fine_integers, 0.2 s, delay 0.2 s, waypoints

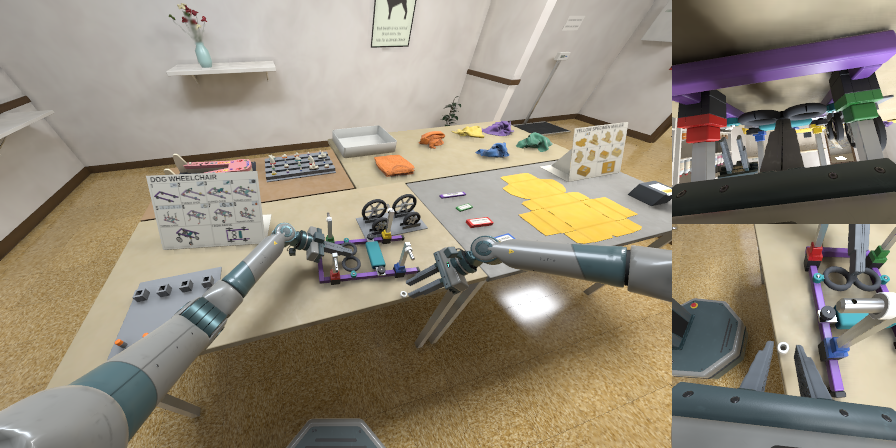R 539 -256 42, 3 62 -79, 100 -6 -1, 35. L 692 -48 43, 10 -87 -48, 99 12 0, 0. Base. Head 0 43. Camera 137 -2 710, 73 0 -68, 0 -100 0
53862,-25595,4157,-18963,-17877,-6482,3540,69172,-4842,4339,14550,16393,-8676,0,0,0,0,-17,7466

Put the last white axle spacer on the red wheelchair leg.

53995,-23830,1668,-18979,-17871,-6478,3540,69182,-4869,3839,14638,16570,-8571,500,-13,-8,1,53,7466
